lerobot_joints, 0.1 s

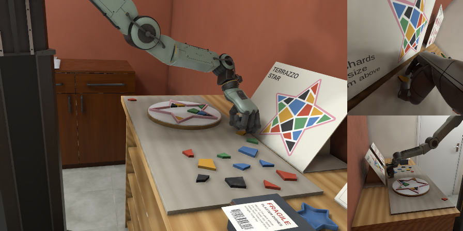R joints -65 41 38 -38 -74 88, 468 550 22, 0 -1 -100, 97 -24 0, 13, tips 22 34 128, 23 79 131, 8 52 90, -13 48 80. Torso joints 784. Base. Camera 854 -368 409, -58 74 -34, 77 63 7
{"j1.pos": -64.8, "j2.pos": 40.9, "j3.pos": 37.6, "j4.pos": -38.0, "j5.pos": -74.2, "j6.pos": 87.8, "grip.pos": 11, "thumb_x.pos": 21.9, "thumb_y.pos": 34.0, "thumb_z.pos": 128.4, "index_x.pos": 23.4, "index_y.pos": 79.4, "index_z.pos": 130.6, "middle_x.pos": 7.8, "middle_y.pos": 52.3, "middle_z.pos": 89.7, "ring_x.pos": -13.3, "ring_y.pos": 48.3, "ring_z.pos": 79.7, "t1.pos": 783.9, "forward.pos": 0.0, "left.pos": 0.0, "turn_left.pos": 0.0}

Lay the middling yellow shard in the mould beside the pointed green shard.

{"j1.pos": -64.7, "j2.pos": 42.1, "j3.pos": 33.8, "j4.pos": -38.6, "j5.pos": -72.0, "j6.pos": 89.5, "grip.pos": 11, "thumb_x.pos": 21.7, "thumb_y.pos": 34.0, "thumb_z.pos": 128.4, "index_x.pos": 23.4, "index_y.pos": 79.3, "index_z.pos": 129.9, "middle_x.pos": 7.8, "middle_y.pos": 52.4, "middle_z.pos": 89.9, "ring_x.pos": -13.3, "ring_y.pos": 48.3, "ring_z.pos": 79.8, "t1.pos": 783.9, "forward.pos": 0.0, "left.pos": 0.0, "turn_left.pos": 0.0}
